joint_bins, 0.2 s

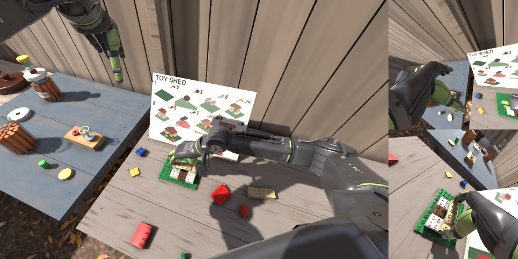R joints 43 42 -70 108 52 -49 4, 416 -71 48, 0 1 -100, 54 84 1, 89, tips 14 -4 124, 24 100 125, 6 101 125, -10 43 56, -22 41 51. L joints 104 24 -74 94 -111 97 -114, 528 56 431, 0 0 -100, -100 0 0, 96, tips 15 12 123, 21 -106 124, 4 -106 125, -13 -107 122, -28 -104 102. Torso joints 429. Base. Camera 97 -21 653, 62 -17 -77, -26 -96 0

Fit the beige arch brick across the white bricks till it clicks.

126 127 127 125 127 131 127 198 128 128 128 128 128 128 128 128 128 128 128 128 128 128 128 128 128 128 127 128 128 128 255 128 128 128 128 128 128 128 128 128 128 128 128 128 128 128 128 128 128 128
